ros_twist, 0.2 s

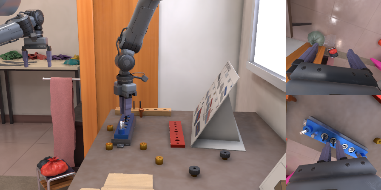R 244 -475 82, 0 0 -100, -84 -55 0, 20. L 457 -75 249, 0 0 -100, 0 100 0, 94. Base. Camera -973 -480 466, 97 -5 -25, -5 -100 0

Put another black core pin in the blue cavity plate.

right_twist: {linear: {x: 0.045, y: -0.009, z: 0.085}, angular: {x: 0.00, y: 0.00, z: 0.00}}
right_gripper: {position: 0.020}
left_twist: {linear: {x: 0.000, y: 0.000, z: 0.000}, angular: {x: 0.00, y: 0.00, z: 0.00}}
left_gripper: {position: 0.094}
cmd_vel: {linear: {x: 0.000, y: 0.000}, angular: {z: 0.00}}
